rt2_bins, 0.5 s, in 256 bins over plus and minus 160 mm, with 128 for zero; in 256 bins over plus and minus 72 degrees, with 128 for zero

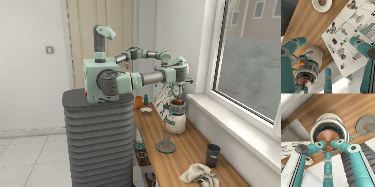R 564 -13 280, 4 -1 -100, -95 -32 -4, 12, tips 0 -13 146, 13 7 146, -13 7 146. L 562 223 299, 0 0 -100, 50 86 0, 108, tips 0 62 147, 54 -31 147, -54 -31 147. Base. Camera -133 -1144 740, 32 89 -32, 94 -34 2

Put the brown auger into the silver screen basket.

0 128 128 102 128 128 128 254 128 128 128 128 128 128 128 128 128 128 128 128 128 128 128 60 128 128 128 128 128 128 128 128 128 128 128 128
